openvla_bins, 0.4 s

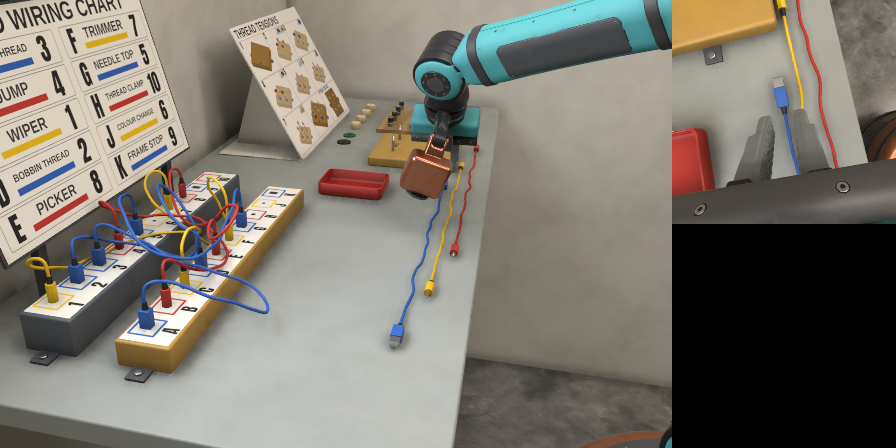R 198 -111 1204, 12 59 80, 97 10 -23, 20. Base. Camera 455, 0 -91 -41

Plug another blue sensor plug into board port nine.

130 134 143 128 129 128 46 128 128 128
